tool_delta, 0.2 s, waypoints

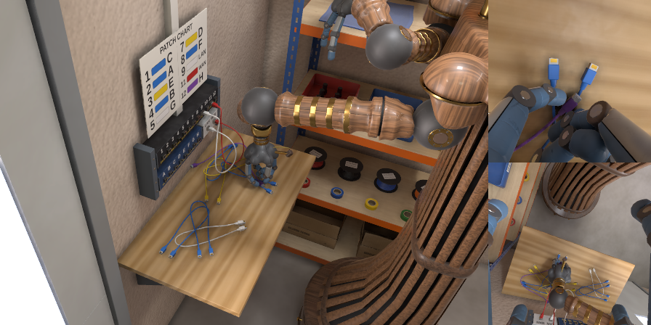R 384 662 1341, 13 97 -21, -71 -5 -70, 195, tips 0 -110 179, 109 0 179, 0 109 179, -109 0 179. L 132 1231 1285, 7 98 -16, 49 -17 -85, 0, tips 0 -21 147, 20 0 179, 0 25 104, -20 0 179. Base. Camera 1254, 3 66 75, 100 -5 0

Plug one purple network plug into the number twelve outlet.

R500500500t500500500i500500500m500500500r500500500 L500500501500500500500t500495495i500500500m500500506r500500500 B500500500
